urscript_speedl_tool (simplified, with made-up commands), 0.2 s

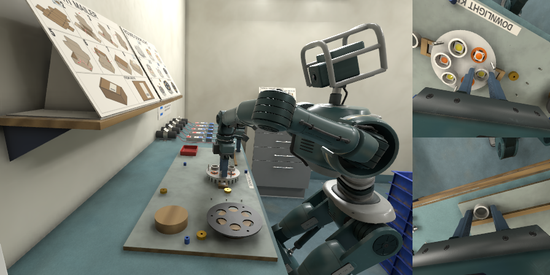R 195 363 1177, 0 100 0, -10 0 -99, 42. L 78 336 781, 0 100 -1, 12 -1 -99, 31. Base. Camera 392, 1 25 97, 100 -3 0

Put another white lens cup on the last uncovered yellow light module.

right: speedl(in_tool([0.000, 0.000, 0.000, 0.00, 0.00, 0.00]), a=5)
right: rq_move(192)
left: speedl(in_tool([0.000, 0.000, -0.005, 0.00, 0.00, 0.00]), a=5)
left: rq_move(147)
set_base([0.000, 0.000, 0.00])
